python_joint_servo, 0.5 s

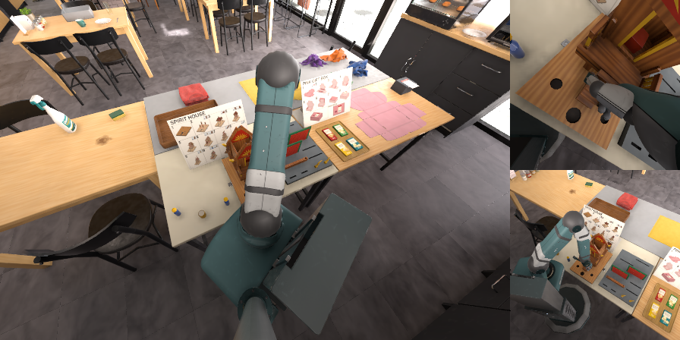R joints 59 39 142 -7 -28, 193 -224 56, -47 24 -85, 71 -46 -53, 0, tips 75 85 71, 22 59 89, 5 60 93. Torso joints 726. Base. Head -51 58. Camera -16 119 864, 34 -41 -85, -77 -63 0
arm.servo_j([1.027, 0.684, 2.480, -0.125, -0.481])
arm.gripper.move(0.000)
arm.move_thumb(0.075, 0.085, 0.071)
arm.move_index(0.022, 0.059, 0.089)
arm.move_middle(0.005, 0.060, 0.093)
torso.move(0.726)
base.move(0.000, 0.000, 0.000)
head.move(-0.886, 1.012)

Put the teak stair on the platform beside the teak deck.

arm.servo_j([1.032, 0.711, 2.404, 0.011, -0.485])
arm.move_thumb(0.048, 0.093, 0.068)
arm.move_index(0.023, 0.059, 0.089)
arm.move_middle(0.005, 0.059, 0.093)
head.move(-0.885, 1.012)
